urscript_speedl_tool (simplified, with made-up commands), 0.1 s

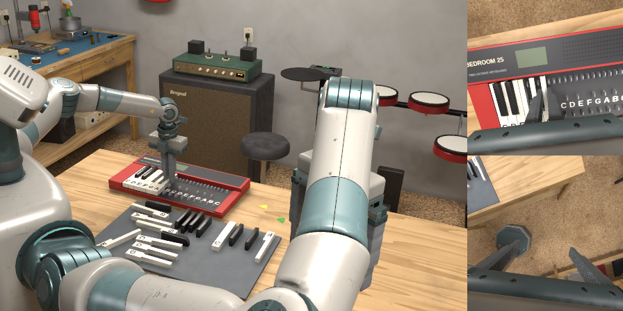R 161 504 671, 0 100 0, 63 0 -78, 128. L -205 877 1602, 0 100 1, 91 0 -42, 11. Base. Camera 1776, 1 44 90, 100 -2 0

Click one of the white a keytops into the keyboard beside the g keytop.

right: speedl(in_tool([0.005, -0.004, 0.000, 0.00, 0.00, 0.00]), a=5)
right: rq_move(0)
left: speedl(in_tool([0.005, -0.001, -0.015, 0.00, 0.00, 0.00]), a=5)
left: rq_move(254)
set_base([0.000, 0.000, 0.00])
